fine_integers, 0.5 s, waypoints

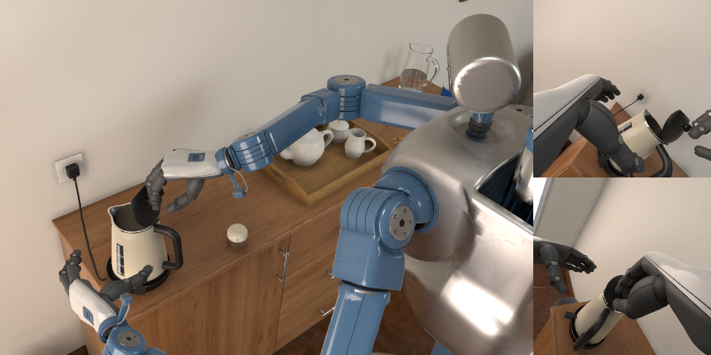R 569 481 1097, 27 30 -91, 61 68 41, 13, tips 22 49 177, 30 83 178, 6 83 178, -18 84 173, -39 87 155. L 555 645 999, 64 -75 -17, -76 -65 -1, 136, tips 22 25 170, 29 -157 172, 5 -159 173, -18 -158 168, -40 -155 141. Camera -334 979 2039, 57 -53 -64, -64 -77 7
56895,48082,109747,10443,27457,5832,1297,2160,4903,17695,2999,8310,17787,575,8349,17775,-1764,8447,17281,-3938,8734,15520,55487,64478,99905,18771,-8706,15823,13630,2156,2471,16977,2946,-15744,17158,529,-15855,17310,-1783,-15844,16780,-3950,-15466,14079

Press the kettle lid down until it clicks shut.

63091,51730,107601,10463,27423,5975,1301,2177,4904,17699,2998,8332,17794,576,8409,17804,-1766,8443,17284,-3858,8723,15518,55476,64471,99917,18757,-8708,15832,13630,2172,2549,16935,2950,-15743,17173,535,-15859,17306,-1778,-15858,16775,-3974,-15629,14000
